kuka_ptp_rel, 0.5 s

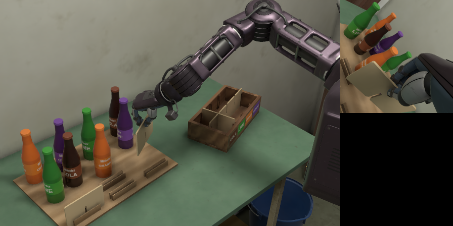R joints 106 18 -114 101 54 -65 78, 559 12 202, 14 -16 -98, 96 28 9, 0, tips 13 36 103, 20 45 105, 6 45 105, -8 32 50, -18 34 46. Torso joints 696. Base. Camera -13 789 915, 44 -69 -58, -84 -54 1

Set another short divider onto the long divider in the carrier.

PTP_REL {A1 3.76, A2 21.61, A3 -5.63, A4 9.43, A5 2.45, A6 21.25, A7 -27.55}
GRIP(0.5)
